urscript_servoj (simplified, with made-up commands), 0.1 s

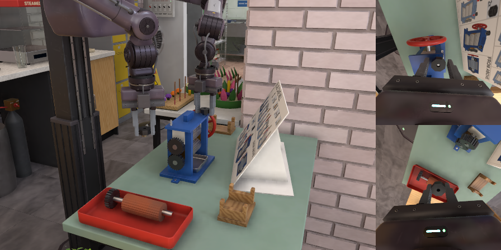R joints 98 52 -125 114 -62 -6 -160, 402 -234 222, 0 0 -100, 78 62 0, 32. L joints 78 26 -103 95 -73 -12 64, 435 82 194, 0 0 -100, 100 -7 0, 46. Torso joints 925. Base. Camera 908 -932 552, -44 83 -35, 88 47 0
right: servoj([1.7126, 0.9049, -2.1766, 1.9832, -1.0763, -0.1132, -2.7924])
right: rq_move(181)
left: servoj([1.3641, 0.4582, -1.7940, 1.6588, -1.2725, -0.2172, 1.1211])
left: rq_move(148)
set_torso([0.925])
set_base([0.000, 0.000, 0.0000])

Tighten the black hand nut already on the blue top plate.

right: rq_move(255)
left: servoj([1.3645, 0.4557, -1.7929, 1.6585, -1.2750, -0.2165, 1.1227])
left: rq_move(241)
set_base([0.000, 0.000, -0.0004])
